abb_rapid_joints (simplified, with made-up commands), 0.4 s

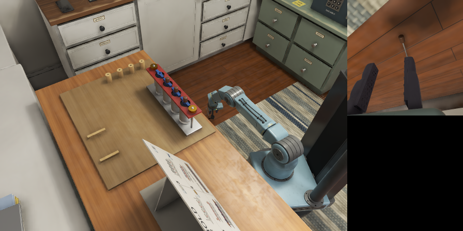R joints 64 85 -11 59 7 32 0, 293 -625 150, 1 -18 -98, 100 9 0, 40. Torso joints 61. Camera 640 693 1703, -4 -64 -76, -100 7 -2
MoveAbsJ [63.7,84.8,-10.7,58.7,6.8,31.9,0.2], v10, fine, tool0;
g_MoveTo 39.7;
Set_torso [60.6];

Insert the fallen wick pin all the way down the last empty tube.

MoveAbsJ [63.7,83.3,-10.6,60.1,6.5,32.0,0.2], v80, fine, tool0;
Set_torso [31.0];
